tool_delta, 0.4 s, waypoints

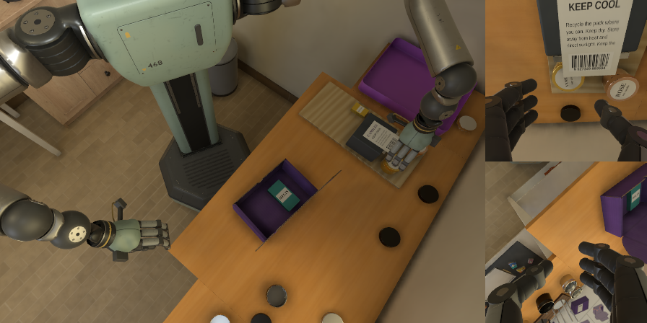R -224 793 78, 53 84 -2, 80 -50 32, 34, tips 0 -26 145, 23 25 147, 0 25 146, -23 25 147. L 514 830 351, 14 98 -15, 74 0 67, 75, tips 0 47 145, 23 -46 147, 0 -46 147, -23 -46 146. Base. Camera 957, 0 93 36, 100 0 0

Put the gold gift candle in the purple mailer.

R499500501500500500501t500500500i500500500m500500500r500500500 L512502581501502501501t500501500i500500500m500499500r500500500 B500500500
